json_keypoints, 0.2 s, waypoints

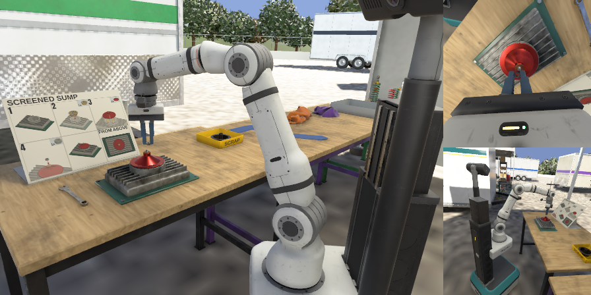R 528 -269 148, 0 -1 -100, 97 26 0, 12. Base. Camera 213 685 461, 7 -94 -32, -100 -8 3
{"arm": {"points": [528.1, -268.3, 268.3, 512.4, -273.2, 148.4, 543.4, -264.9, 148.3]}, "base": [0.0, 0.0, 0.000]}

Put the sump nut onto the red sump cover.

{"arm": {"points": [532.2, -264.4, 261.1, 522.2, -267.6, 141.1, 541.4, -262.2, 141.0]}}
